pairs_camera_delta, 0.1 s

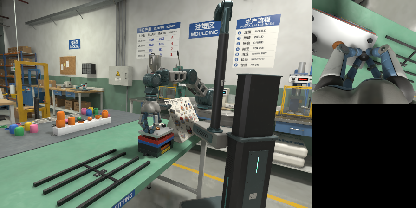R -33 136 920, -4 99 15, -84 5 -55, 21, tips 0 -20 156, 20 0 156, 0 20 156, -20 0 156. Base. Camera 1207, 5 -99 -15

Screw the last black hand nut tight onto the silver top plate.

position x=-1 y=-2 z=+0 rotation rx=-1.4 ry=+28.6 rz=+4.7 grip=-15 thumb thumb_x=+0 thumb_y=+16 thumb_z=-9 index index_x=-28 index_y=+0 index_z=-18 middle middle_x=+0 middle_y=-27 middle_z=-17 ring ring_x=+27 ring_y=+0 ring_z=-17 | base forward=+0 left=+0 turn_left=+0.0
